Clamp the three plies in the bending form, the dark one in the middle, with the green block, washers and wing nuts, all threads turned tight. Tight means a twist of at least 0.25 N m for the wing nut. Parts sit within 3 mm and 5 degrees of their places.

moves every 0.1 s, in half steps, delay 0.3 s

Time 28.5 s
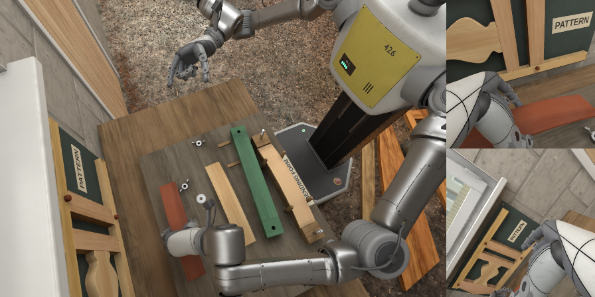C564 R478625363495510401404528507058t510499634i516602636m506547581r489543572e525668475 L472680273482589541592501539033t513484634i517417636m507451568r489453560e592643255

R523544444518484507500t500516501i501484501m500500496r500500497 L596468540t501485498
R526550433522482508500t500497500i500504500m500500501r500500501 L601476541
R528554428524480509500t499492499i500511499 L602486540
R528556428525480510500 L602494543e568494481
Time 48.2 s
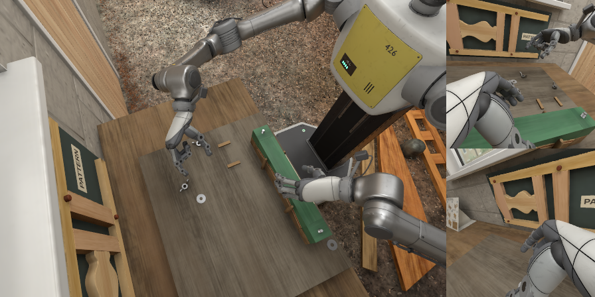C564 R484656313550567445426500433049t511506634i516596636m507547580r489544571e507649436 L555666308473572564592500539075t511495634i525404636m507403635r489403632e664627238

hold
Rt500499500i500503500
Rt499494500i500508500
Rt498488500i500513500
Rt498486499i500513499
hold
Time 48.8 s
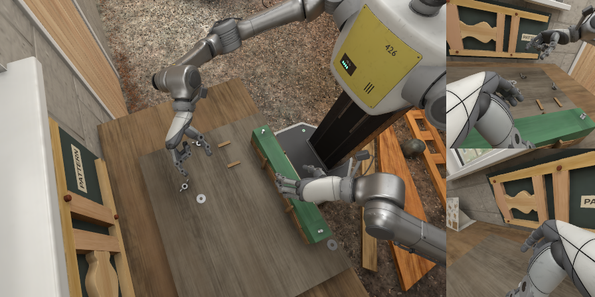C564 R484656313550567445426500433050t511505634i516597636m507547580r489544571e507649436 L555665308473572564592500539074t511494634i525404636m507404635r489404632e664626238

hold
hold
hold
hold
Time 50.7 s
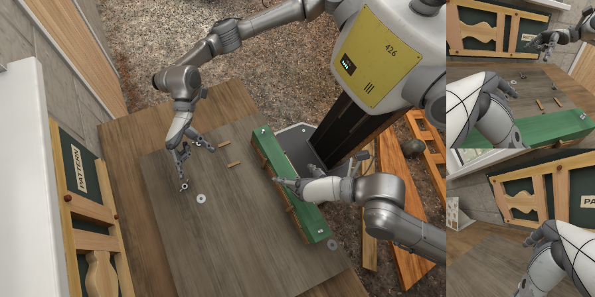C564 R484656313549568446426500433070t509491633i516609635m507547580r489544571e506649435 L555665308473572564592500539071t509509633i516390635m507453580r489457572e664626238

R503546477527500524500t502509496i500491496 L521500414475492490500t502490494i500510492
R505548478527500524500t503510492i500490492 L527506411473492488500i500505495
R504548480527500524500t502505495i500496495 L530506410472494487500t501496495i500503496
R502548478527500524500t501503497i500499498 L531506412472494487500t500498500i500503500r500500499
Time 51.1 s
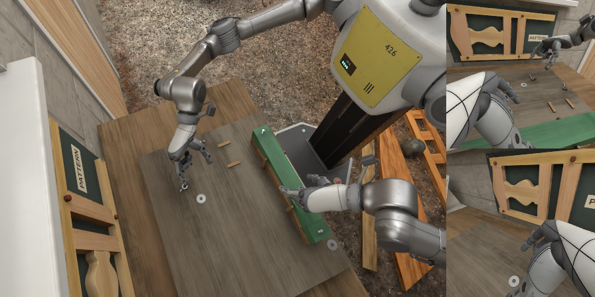C564 R484666309539582458426500433050t511505634i516597636m507547580r489544571e505644430 L556661297475579556591499542048t511494634i516407634m507453580r489457572e668613238

R503548477527500524500t500504500i500496500m500500499r500500499e507484438 L534508411472492487500t500493500i500508499m500500498r500500497
R505550475527500524500t500501499i500499498m500500501r499500500e511488436 L542508418473492486500t500499500i500501500m500501500r499500500
R506550477527500524500t500502500i500497499m501500500r500500499e515488435 L553510429471492484500t500496499i500503499m500500499r500500499
R504544480525502523500t500505499i500495499m500500498r500500498 L563520443470492483500t500494499i501504499m500500497r500500497
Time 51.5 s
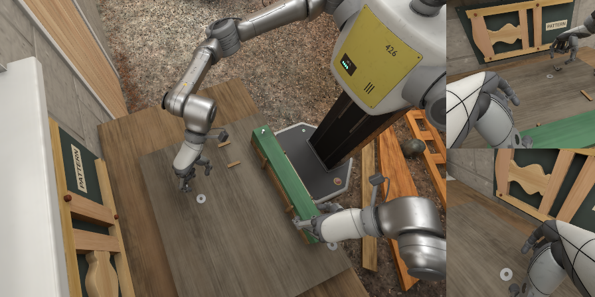C564 R484678304523594475426500433037t513514627i516588629m507547580r489544571e504638420 L562663276481591537589500546037t513486628i516414628m507453580r489456572e673593242

R503536484519502518500t500499501i500499500m500501500r501500500 L570534456471492484500t500502498i500497499m500500501r500500501
R503522490513500513500t500497499i500502499m500500501r500500501 L567554472474492484500i500495500m500500502r500500502
L558572493479494488500
R502500501 L545580511486496491500
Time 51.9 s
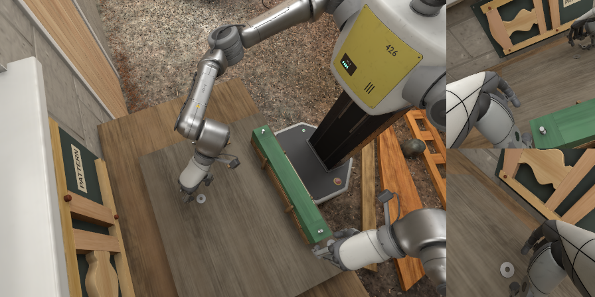C564 R484689300506600494426500433032t514517627i517584628m507547579r489544570e507636407 L573667259490598517586500551029t514481628i517419627m507453578r489456569e674574249

L535578526491498495500
L526564532
L517542527
L512522517498498499500
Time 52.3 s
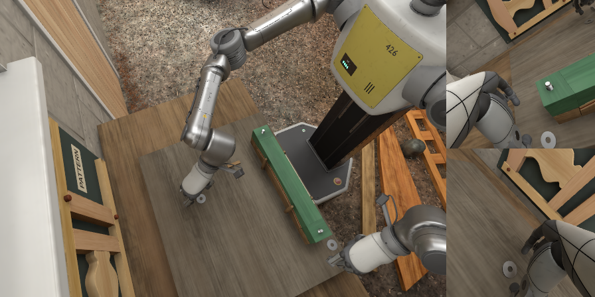C564 R483692298500600500426500433035t513515626i516586627m507547580r489544571e509635403 L586682255499600502583500555036t513485626i517414627m507453580r489456571e674578247

L505508509
hold
hold
hold
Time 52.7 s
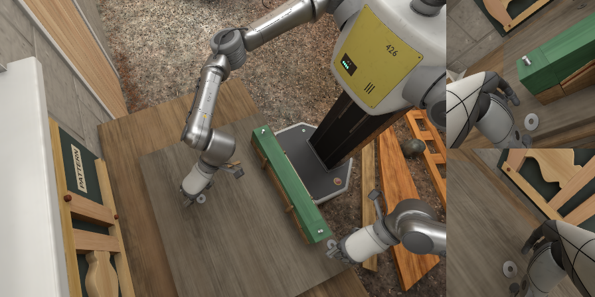C564 R484693298500600500426500433035t513515626i516586627m507547580r489544571e509635403 L590692259500600500583500556036t513486626i517414627m507453580r489456571e676590243

R503506500t501504496i500497496 L499506504t501495496i500503496
R504516495t501505496i500495496 L496516505t501494496i500505496
R504524493i500495497 L493524505t501495497
R502526494i500495499 L493528505i500505499
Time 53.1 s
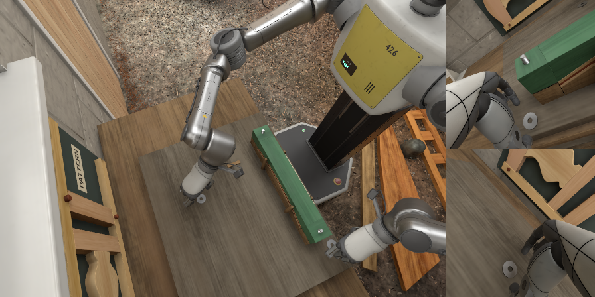C564 R483693298500600500426500433035t513515626i516586627m507547580r489544571e509635403 L590693260500600500583500556036t513485626i517414627m507453580r489456571e676591243

R503522497t500501500i500495500 L496524505i500505500
R502514501t500502500i500495500 L499516504i500505500
R500506503t501504500i501495500 Lt500497500i500505500
Ri501495500 Li501505500
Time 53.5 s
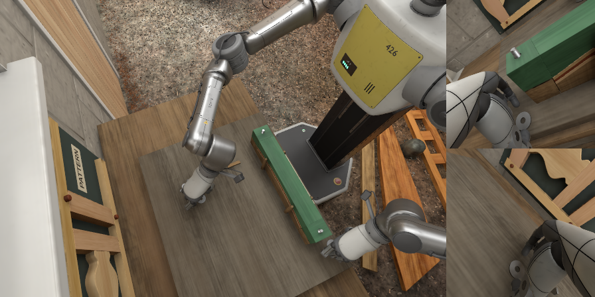C564 R484698296500600500426500433027t515519622i517579623m507547580r489544571e510637401 L588698260500600500583500556027t515480622i517420623m507453580r489456571e676600242

Rt501504500i501496500 Lt501496500
Rt500504500i500496500 Lt501496500i501504500
Rt501504500i500496500 Lt501496500i500504500
Rt501504500i500496500 Lt501496500i500504500
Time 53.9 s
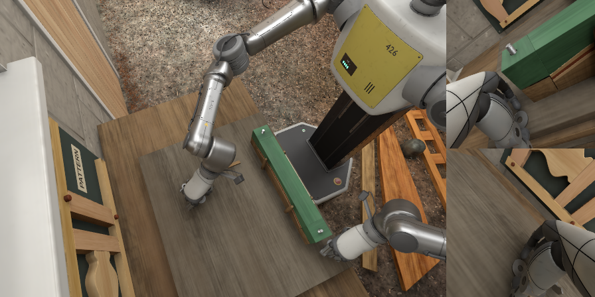C564 R484700296500600500426500433020t515523622i518573623m507547580r489544571e511638401 L588700261500600500583500556021t515477622i518426623m507453580r489456571e676603241

Rt501504500i501496500 Lt501495500i500504500
Rt501504500i501496500 Li501504500
Rt500502500i500498500 Lt500501500i500501500
Rt500505499i500495498m500500498r500500498 Lt500497499i500503499m500500499
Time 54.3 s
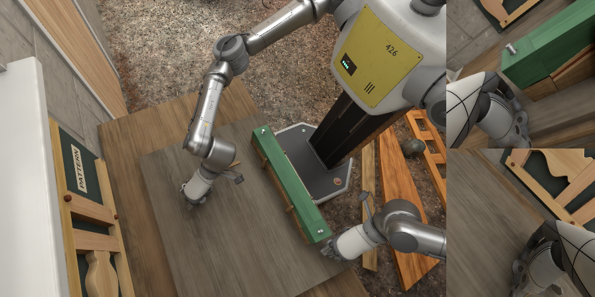C564 R484700296500600500426500433014t516528622i518569623m507547580r489544571e511638401 L588700261500600500583500556014t516472622i518430623m507453580r489456571e676603241

Rt501508498i501492496m500500496r500500497 Lt500493498i500506497m500500497r500500497
R502490504t501509498r500500497 L497492497t500494499i500504499m500500496
R505478507t501510497i502490496m500500497r500500497 L495482491t501493498i501505498r500500497
R513460516t501510497m500500497r500500497 L488468483t501493498i501506498m500500497r500500497
